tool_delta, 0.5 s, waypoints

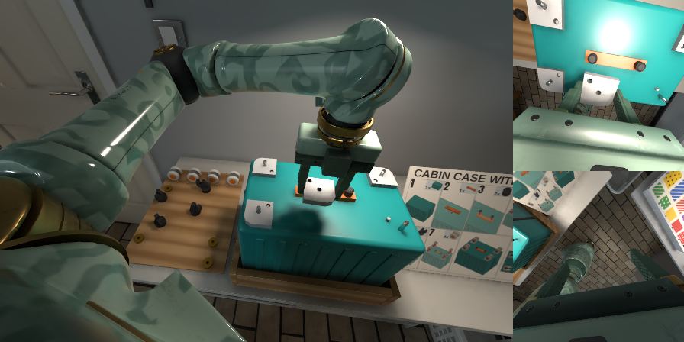R 515 124 -56, 0 100 0, 79 0 -62, 110. L 116 292 245, -1 100 0, 98 1 -19, 55. Base. Head 38 45. Camera 625, 0 71 71, 100 0 0

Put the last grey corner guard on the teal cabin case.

R500500500500500500500 L488667492499500493490 B500500500
